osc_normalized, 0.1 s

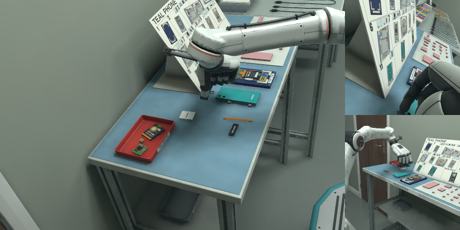R 671 134 41, 17 0 -99, 2 -100 0, 0, tips 24 51 155, 26 81 157, 9 63 91, -14 60 82, -31 58 74. Base. Camera 300 976 710, 41 -66 -63, -90 -41 -15

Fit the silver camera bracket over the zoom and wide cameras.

[-0.030, -0.140, 0.000, -0.004, 0.004, -0.022, 1.00, 0.000, 0.000, 0.000, 0.000, 0.000, 0.000, 0.000, 0.000, 0.000, 0.000, 0.000, 0.000, 0.000, 0.000, 0.000, 0.000, 0.000, 0.000]
